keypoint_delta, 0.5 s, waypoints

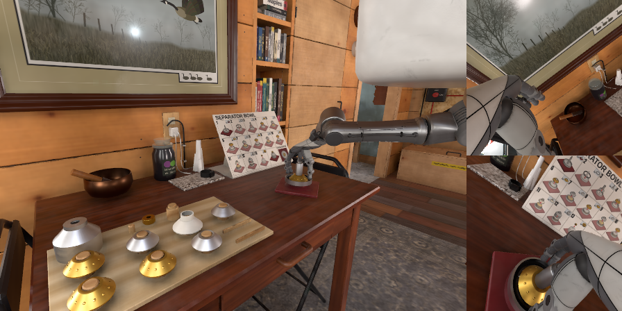R 250 288 835, 1 100 0, -57 1 82, 76, tips 11 4 134, 26 97 135, 7 97 136, -11 45 67. L -288 -252 565, 0 100 0, 62 0 -79, 104, tips 9 10 133, 25 -112 135, 7 -113 135, -11 -113 131. Camera 351, 0 25 97, 100 0 0

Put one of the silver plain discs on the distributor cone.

R489419491506501494495500508t499497500i500504500m500504500r500499504 L500500500500500500500500500
